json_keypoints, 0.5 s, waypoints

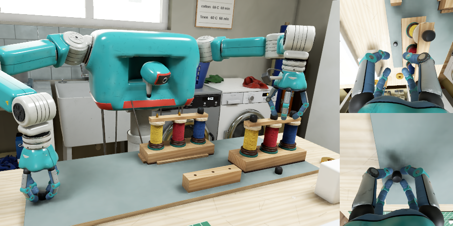R 466 -399 30, -1 0 -100, 71 71 -1, 27, tips 0 -20 123, 20 0 123, 0 21 123, -21 0 123. L 550 263 210, -1 0 -100, -75 -66 1, 41, tips 0 27 123, 28 0 123, 0 -27 123, -27 0 123. Base. Camera 1123 -358 422, -88 39 -28, 39 92 5
{"right": {"points": [466.4, -398.2, 149.8, 449.1, -415.3, 30.0, 482.3, -381.9, 29.7], "thumb": [0.0, -19.9, 123.1], "index": [20.5, 0.0, 123.3], "middle": [0.0, 20.6, 123.3], "ring": [-21.0, 0.0, 123.0]}, "left": {"points": [551.5, 263.5, 329.7, 527.3, 243.0, 209.9, 573.4, 283.4, 209.4], "thumb": [0.0, 27.2, 123.0], "index": [27.5, 0.0, 123.0], "middle": [0.0, -27.5, 122.8], "ring": [-27.3, 0.0, 123.0]}, "base": [0.0, 0.0, 0.000]}

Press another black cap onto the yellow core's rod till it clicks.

{"right": {"points": [466.2, -397.9, 150.0, 456.8, -407.0, 30.1, 474.1, -389.6, 30.0], "thumb": [0.0, -12.1, 121.8], "index": [9.9, 0.0, 121.6], "middle": [0.0, 10.6, 121.7], "ring": [-11.6, 0.0, 121.3]}, "left": {"points": [563.7, 271.3, 218.9, 540.9, 249.6, 99.1, 584.6, 293.0, 98.7], "thumb": [0.0, 26.8, 123.1], "index": [27.2, 0.0, 123.0], "middle": [0.0, -27.2, 122.5], "ring": [-27.6, 0.0, 122.6]}, "base": [0.2, 0.0, 0.000]}
